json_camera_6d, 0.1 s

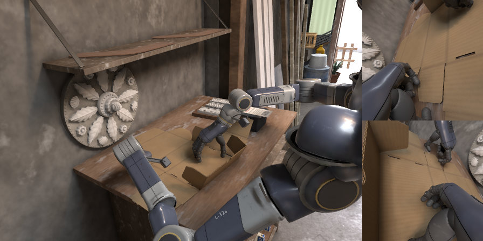R 110 135 976, 5 90 43, -98 13 -17, 75, tips 15 0 124, 21 92 125, 4 89 124, -12 91 122, -28 93 108. L -135 195 919, -13 82 56, -18 54 -83, 30, tips 16 -16 107, 16 -78 108, 6 -44 74, -10 -40 66, -22 -39 60. Base. Camera 559, -6 -90 -42
{"right": {"position": [0.110, 0.135, 0.976], "rotation": [0.207, 0.407, -0.890, -0.977, 0.132, -0.167], "gripper": 0.075, "thumb": [0.015, 0.000, 0.124], "index": [0.021, 0.092, 0.125], "middle": [0.004, 0.089, 0.124], "ring": [-0.012, 0.091, 0.122], "little": [-0.028, 0.093, 0.108]}, "left": {"position": [-0.135, 0.195, 0.919], "rotation": [0.976, 0.203, -0.076, -0.176, 0.537, -0.825], "gripper": 0.030, "thumb": [0.016, -0.016, 0.107], "index": [0.016, -0.078, 0.108], "middle": [0.006, -0.044, 0.074], "ring": [-0.010, -0.040, 0.066], "little": [-0.022, -0.039, 0.060]}, "base": [0.000, 0.000, 0.000]}

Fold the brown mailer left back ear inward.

{"right": {"position": [0.115, 0.155, 0.986], "rotation": [0.207, 0.403, -0.892, -0.977, 0.137, -0.165], "gripper": 0.072, "thumb": [0.015, 0.004, 0.125], "index": [0.021, 0.092, 0.125], "middle": [0.004, 0.090, 0.125], "ring": [-0.012, 0.091, 0.122], "little": [-0.028, 0.093, 0.108]}, "left": {"position": [-0.135, 0.199, 0.922], "rotation": [0.976, 0.203, -0.077, -0.176, 0.534, -0.827], "gripper": 0.030, "thumb": [0.016, -0.015, 0.107], "index": [0.016, -0.078, 0.108], "middle": [0.007, -0.044, 0.074], "ring": [-0.010, -0.040, 0.066], "little": [-0.021, -0.040, 0.059]}, "base": [0.000, 0.000, 0.000]}
